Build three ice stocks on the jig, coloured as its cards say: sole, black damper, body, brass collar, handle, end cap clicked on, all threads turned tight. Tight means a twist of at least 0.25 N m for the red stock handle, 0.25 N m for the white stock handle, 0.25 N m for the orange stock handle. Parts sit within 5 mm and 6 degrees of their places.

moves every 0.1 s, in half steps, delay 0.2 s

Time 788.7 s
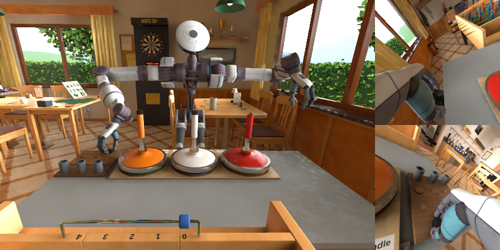C517 R379618502500600500436500423027t522533654i530580655m506581655e334510606 L649542489500600500466500594050t522477653i530407655m506406654e679508621

Rt501515495i499493497m500494497
Rt501521495i499491497m500492498
Rt501519495
R500498500i500491497
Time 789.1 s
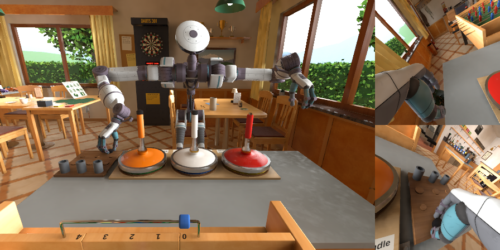C517 R379618502500600500436500423025t522534653i530578654m505581654e334510606 L649542489500600500466500594050t522477653i530407655m506406654e679508621

R500492500i500490497
R502482499t501517496m501492497
R507468501
R525458500
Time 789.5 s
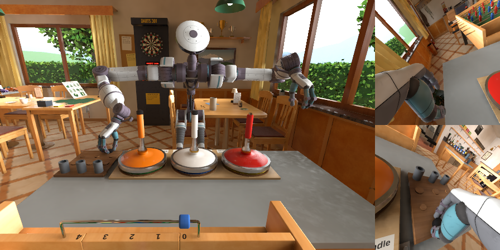C517 R379617502500600500436500423024t522535653i530578654m505581655e334510606 L649542489500600500466500594050t522477653i530407655m506406654e679508621

R551450496
R578448495t501518495i499490497
R600444494
R612442494t501521494i499488496m501491497
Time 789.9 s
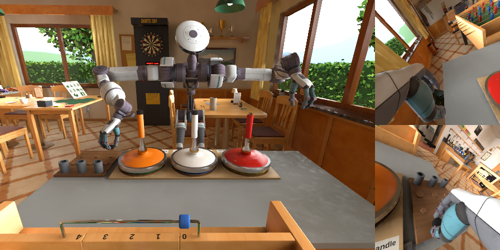C517 R386608502500600500436500423024t522535653i530578654m505581655e335509604 L649541489500600500466500594050t522477653i530407655m506406654e679508621

R616440494t501524492i500486495m501490496e519496409
R616442494t501525492m501489496e528488395
R617444491
R618444493
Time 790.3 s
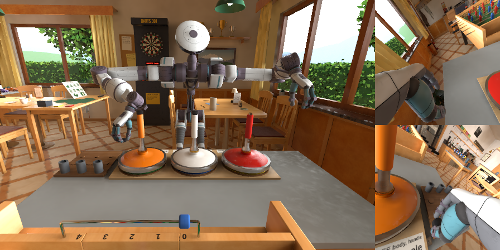C517 R408596501500600499436499423024t522535653i530577654m506581655e338509587 L649542489501600500466500594050t522477653i530407655m506406654e679508621

R618444493
R618444493
R618444493502496499500e570480380
R618444493500494500500e575474384
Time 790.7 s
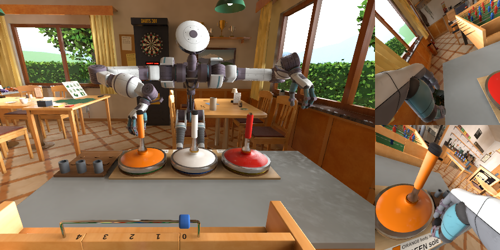C517 R432584499500600499436499423023t522535653i531577654m506581655e348507563 L649542489501600500466500594050t522477653i530407655m506406654e679508621

R618444493500492500500e579468388
R619446495502492499500
R616444494503490501500
R618440493500490500500e597442408
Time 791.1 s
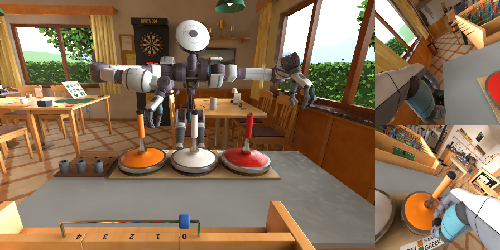C517 R456573498500600499439499421023t522535653i531577654m506581655e364501540 L649542489501600500466500594050t522477653i530407655m506406654e679508621

R616444494500490500500e609396417 Le501498502
R618444493500490500500e617366431
R616444494502490499500e616390446
R616442489502490499500e608420455
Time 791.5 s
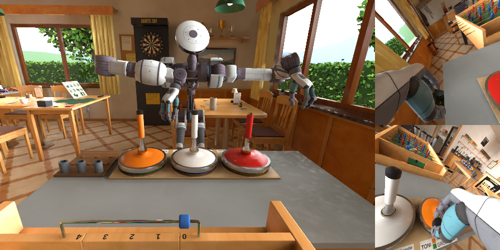C517 R479562497499600499444499417023t522535653i531577654m506581655e386483523 L649542489501600500466500594050t522477653i530407655m506406654e679508621

R614442486502490499500e609422466
R613444480500490500500e608432471
R613442477499490498500e602448477
R614444474499490498500
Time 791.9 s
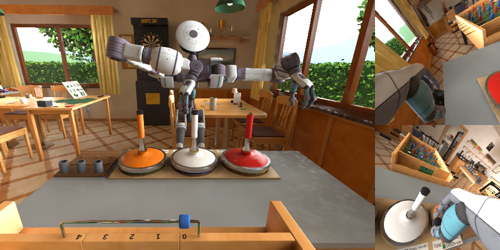C517 R503550494499600500450500413023t522535653i531577654m506581655e409467515 L649542489501600500466500594050t522477653i530407655m506406654e679508621

R611442469499490498500
R608444464500492500500
R608444459500492500500
R609448457499490498500
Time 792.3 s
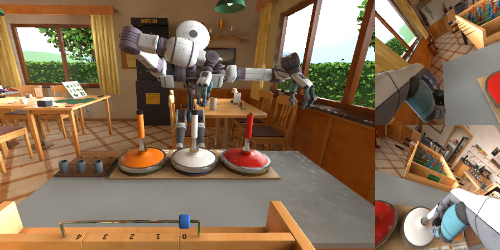C517 R526538488499600500456500410023t522535653i531577654m506581655e429461511 L649542489501600500466500594050t522477653i530407655m506406654e679508621

R610452454499490498500e588482496
R610466451499490498500
R612486450499490498500
R599520455498490497500
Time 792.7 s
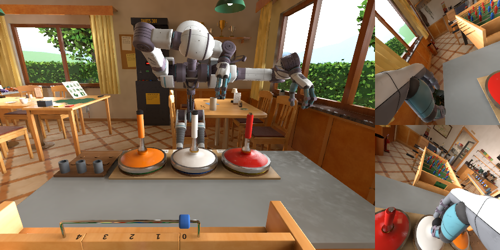C517 R548528479499600501462501408023t522535653i531577654m506581655e448458509 L649542489501600500466500594050t522477653i530407655m506406654e679508621

R571552467496490498500
R540568477497490499500
R516562488497490499500
R504544495499492498500e492540486
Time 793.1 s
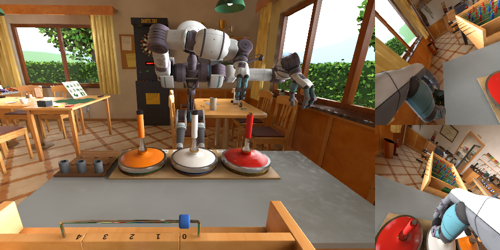C517 R567533472499600501469500405023t522535653i531577654m506581655e463464507 L649542489500600500466500594050t522477653i530407655m506406654e679508621

R498528501499494498500e487530489
R498518501499496498500t501518495i499491497m500491496e487518494
Rt500516496m500491497
hold
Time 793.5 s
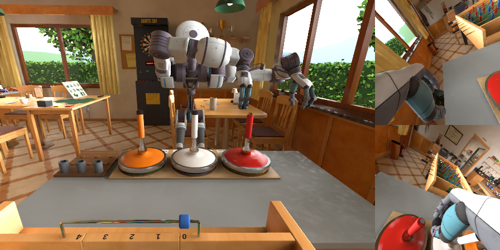C517 R568541471499600500474500404023t522535653i531577654m506581655e462469505 L649542489500600500466500594050t522477653i530407655m506406654e679508621

hold
hold
hold
R511502496
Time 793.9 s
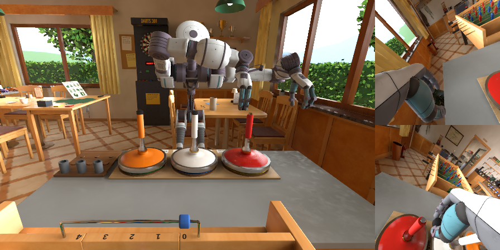C517 R568542471500600500474500403024t522535653i530577654m505580655e462470505 L649542489500600500466500594050t522477653i530407655m506406654e679508621

R525504495
R539506492e536528495
R546506492e539546492
R541508491t501519495e532552491
R528508493t501521494i499489497m501490496e525536495
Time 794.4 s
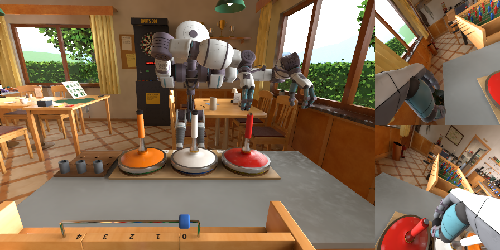C517 R573542469499600500474500403024t522535653i530577654m505580655e468475504 L649542489501600500466500594050t522477653i530407655m506406654e679508621

R514510497t501520494i499490497m501491496e513532495
R504508500t500517496i499491498m501491497e502528495
R498510501t500517495
R498510501
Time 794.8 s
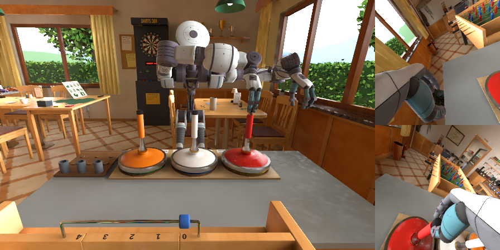C517 R579544468499600500474500403024t522535653i530577654m506580655e471482503 L649542489500600500466500594050t522477653i530407655m506406654e679508621

R500508500
R500510500
hold
R500502500
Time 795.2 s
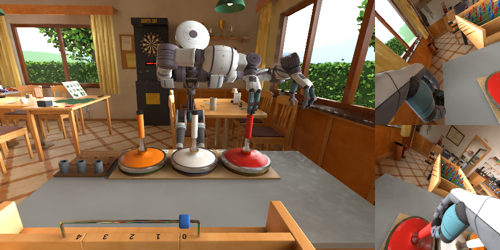C517 R578546468500600500474500403024t522535653i530578654m506581655e471483503 L649542489500600500466500594050t522477653i530407655m506406654e679508621

hold
hold
R500502500t500509498i500495498m500496498
R500504500t500499500i500499500m500499500
Ri500501500m500501500
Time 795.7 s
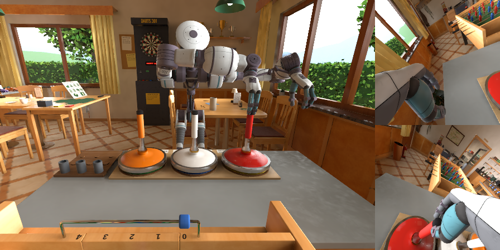C517 R579547468500600500474500403024t522535653i530578654m506581655e471484503 L649542489500600500466500594050t522477653i530407655m506406654e679508621

R500500500
R500496500t500500499i500501500m500501500
R500494500t500499500i500501500m500501500
R500490500t500496500i500506500m500505500
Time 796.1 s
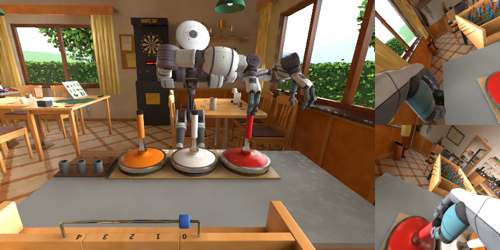C517 R579547468500600500474500403028t522532653i530579655m505582655e471484503 L649542489500600500466500594050t522477653i530407655m506406654e679508621

R500484500t500499500i500499500m500497499
R499472498i500495500m500493499
R498466497i500495500m500489499
R498476497i500494500m500495500
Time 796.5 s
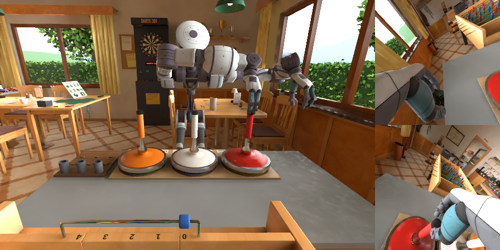C517 R579545468500600500474500403031t522530653i530581655m505582655e471482503 L649542489500600500466500594050t522477653i530407655m506406654e679508621

R500494500i500495500m500495500
R500504500t500509499i500494498m500498499
Rt500501501i500498500m500499500
R500504500t500502500m500499500
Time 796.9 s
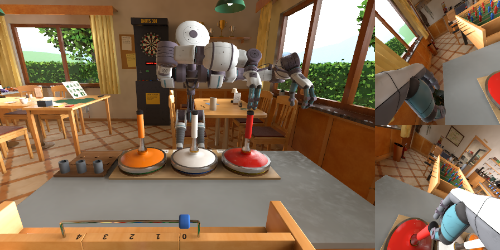C517 R578541468500600500474500403022t522531653i530573655m505574654e471480504 L649542489500600500466500594050t522477653i530407655m506406654e679508621

R500504500t500503501
R500504500t500506500
R500504500t500506500
R500508500t500506500
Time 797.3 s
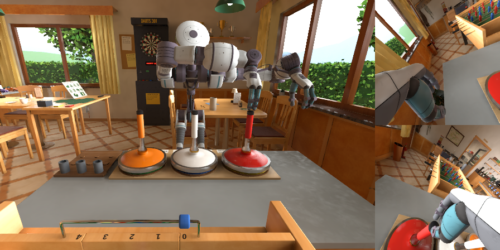C517 R578541468500600500474500403016t522536653i530572655m505572654e471481503 L649542489500600500466500594050t522477653i530407655m506406654e679508621

R500512500t500508498i500495498m500498499
R500516500t499501500i500500499m501500500
R500518500t499500500i500501500
R500520500m500501501
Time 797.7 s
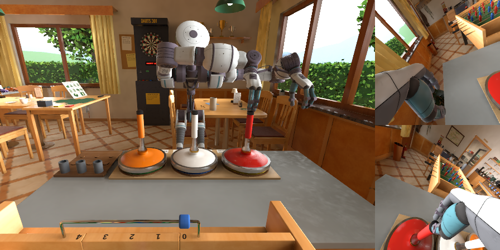C517 R578543468500600500474500403005t522545652i530570654m506571654e471482503 L649542489500600500466500594050t522477653i530407655m506406654e679508621

R500526500
R502528499m499502502
R500530500t500499501
R500530500
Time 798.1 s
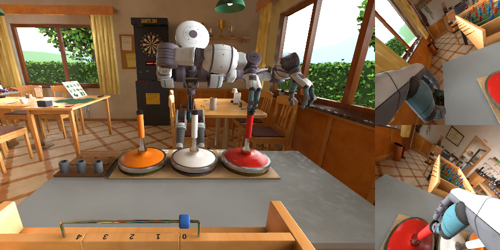C517 R578544468500600499474499403007t521544653i530572654m506572653e471482503 L649541489501600500466501594050t522477653i530407655m506406654e679508621

Rm500502503
hold
Rt500498501
R500530500t500496501i500502500m500505503
R500520500t500491501i500506500m500509503
R500510500t500486501i500509500m500514503
R502494499t499483500i500511500m500518502
R502472499t499495500i500500501m500501500
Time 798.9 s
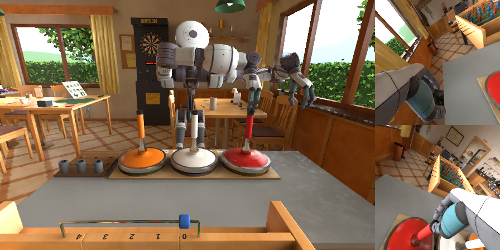C517 R578544468499600500474500403016t522539654i530576654m506576655e471482503 L649542489501600500466501594050t522477653i530407655m506406654e679508621

R500462500i500499500m500496498
R498464504t500502500i500502500m500497499
R495462507t501498499i500508500m500505499
R490454515t500494499i500510500m500509500
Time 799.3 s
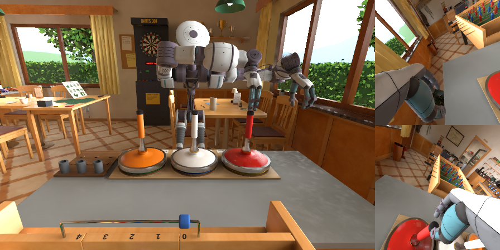C517 R578540468500600500474500403030t521531654i530580655m506582655e471479504 L649541489500600500466500594050t522477653i530407655m506406654e679508621

R477456536t500491500i500510500m500510500
R463462560t500489500i500511500m500510500e460458507 L500500500
R451468576t500489500i500511500m500510500e456444511
R450470581t500491500i500509500m500509500e454426519
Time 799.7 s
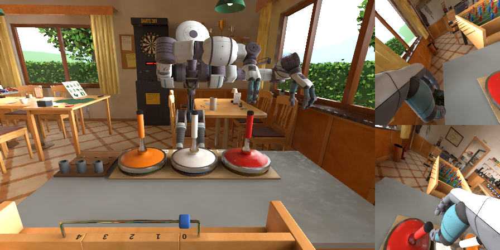C517 R575531473500600500474500403049t521524653i530593655m506593655e466473505 L649542489500600500466500594050t522477653i530407655m506406654e679508621

R450476581e457422525
R454478577e461442520
R459482565e467468512
R467486551e474480508
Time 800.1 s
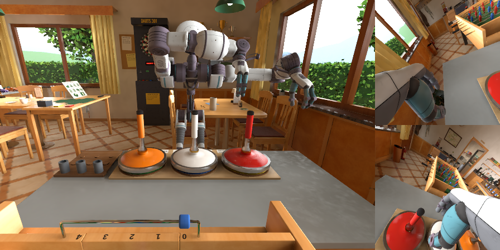C517 R565526489500600499474499403069t521514653i530603655m506603655e457459509 L649542489500600500466500594050t522477653i530407655m506406654e679508621

R477492536e482486505
R484494525e490494503
R492496514
hold
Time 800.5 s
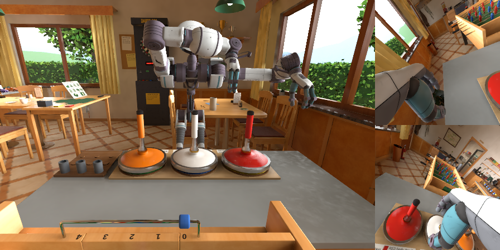C517 R559523499500600499474499403070t521513653i530603655m506603655e453456510 L649542489500600500466500594050t522477653i530407655m506406654e679508621

hold
hold
hold
hold
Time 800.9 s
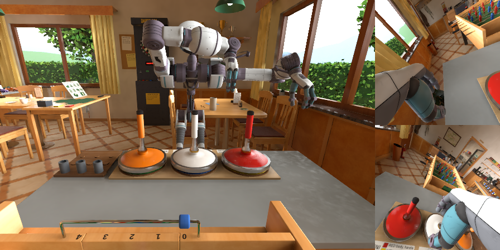C517 R558522500500600500474500403070t521513653i530603655m506603655e453456510 L649542489500600500466500594050t522477653i530407655m506406654e679508621

hold
hold
hold
hold
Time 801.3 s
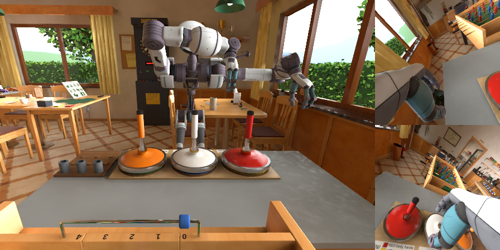C517 R558522500500600500474500403070t521513653i530603655m506603655e453456510 L649542489500600500466500594050t522477653i530407655m506406654e679508621

hold
hold
hold
hold
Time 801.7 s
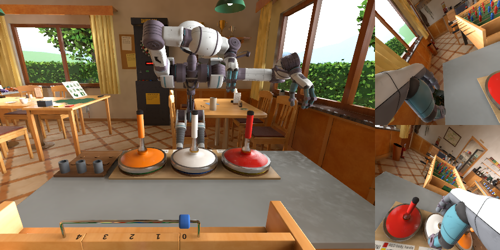C517 R558522500500600500474500403070t521513653i530603655m506603655e453456510 L649542489500600500466500594050t522477653i530407655m506406654e679508621

done
